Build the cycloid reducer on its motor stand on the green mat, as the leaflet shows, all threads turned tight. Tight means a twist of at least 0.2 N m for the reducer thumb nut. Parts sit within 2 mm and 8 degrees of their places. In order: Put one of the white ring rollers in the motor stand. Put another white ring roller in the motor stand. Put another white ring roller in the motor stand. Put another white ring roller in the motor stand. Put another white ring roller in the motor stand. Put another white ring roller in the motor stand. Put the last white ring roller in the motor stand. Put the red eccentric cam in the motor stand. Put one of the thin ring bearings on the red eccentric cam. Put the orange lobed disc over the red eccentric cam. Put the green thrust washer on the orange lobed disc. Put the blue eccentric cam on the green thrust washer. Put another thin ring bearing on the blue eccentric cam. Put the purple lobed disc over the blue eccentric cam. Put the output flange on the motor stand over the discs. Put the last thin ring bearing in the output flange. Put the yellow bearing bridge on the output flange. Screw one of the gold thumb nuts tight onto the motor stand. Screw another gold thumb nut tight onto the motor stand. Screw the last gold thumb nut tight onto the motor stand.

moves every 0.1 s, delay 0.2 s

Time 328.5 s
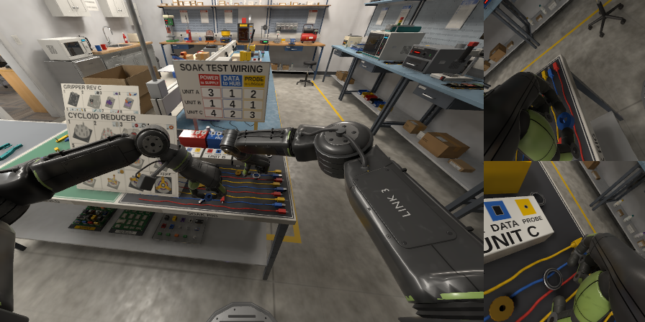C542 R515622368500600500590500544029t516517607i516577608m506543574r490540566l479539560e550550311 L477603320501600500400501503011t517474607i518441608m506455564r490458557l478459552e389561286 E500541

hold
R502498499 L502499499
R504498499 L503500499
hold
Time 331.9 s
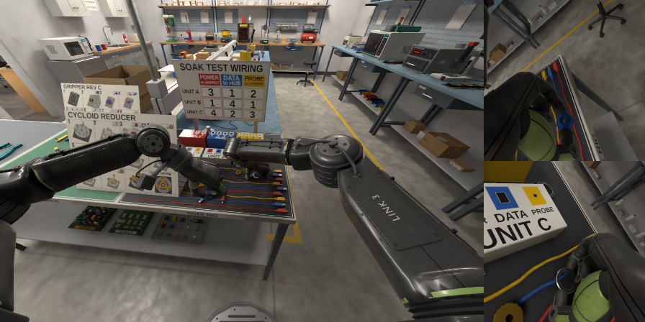C542 R517630369500600500590500544017t517524606i517568607m506543568r491540560l479539555e550557311 L477602320501600500400501503011t515474607i518440608m506455564r490458557l478459552e389561287 E500541

R501498499
R501496499
R501494499m500501499r500502499l500501499
R501492499
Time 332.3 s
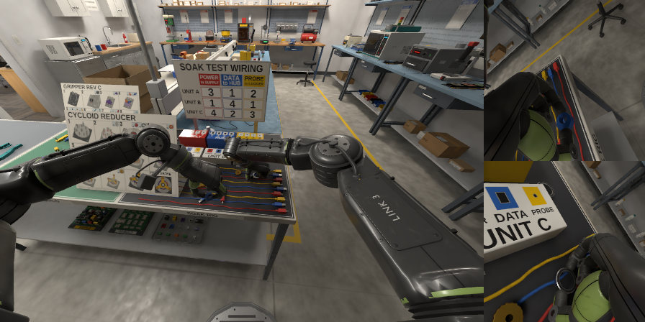C542 R517630369500600500590500544017t517524606i517568607m506543565r490540558l479540553e550557311 L477602320501600500400501503011t515474607i518440608m506455564r490458557l478459552e389561287 E500541

R501489499 Lt501499498
R501486499
R501484499
R501481499
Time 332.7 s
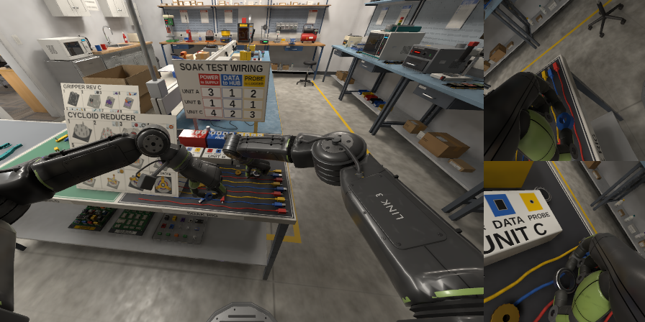C542 R517626369500600500590500544017t517524606i517568607m506544564r490542557l478541552e551556311 L477602320501600500400501503011t515474606i518441608m506455564r490458557l478459552e389561287 E500541

R501477499
R501476499
R501483499
hold
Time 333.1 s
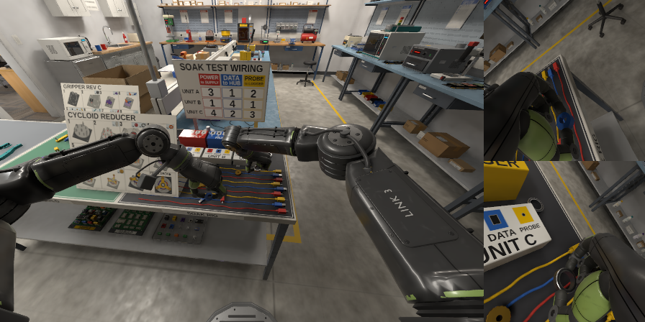C542 R517618369500600500590500544017t517524606i517568607m506544564r490542557l478541552e552551311 L477602320501600500400501503012t516474606i518441608m506455564r490458557l478459552e389561287 E500541

hold
hold
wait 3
R501497499
R501496499
